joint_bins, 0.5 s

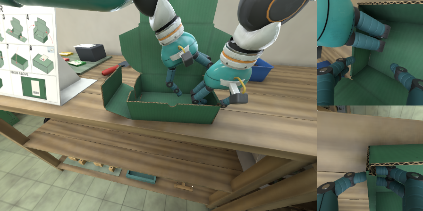R joints 94 50 -101 110 70 -61 -4, 449 -128 25, 21 0 -98, -1 100 0, 11, tips 0 -14 129, 12 14 130, -12 13 130. L joints 79 32 -71 85 82 -55 -15, 499 -81 71, 10 -51 -85, -13 84 -52, 80, tips 0 51 145, 12 -39 148, -12 -53 147. Torso joints 477. Base. Head 4 40. Camera 192 6 239, 76 5 -65, 7 -100 0

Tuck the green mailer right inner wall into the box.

128 129 128 129 129 128 128 47 128 126 128 128 130 128 128 132 128 131 129 130 130 130 124 130 160 128 128 128 128 103 131 128 132 128 128 128 128 128 128 128
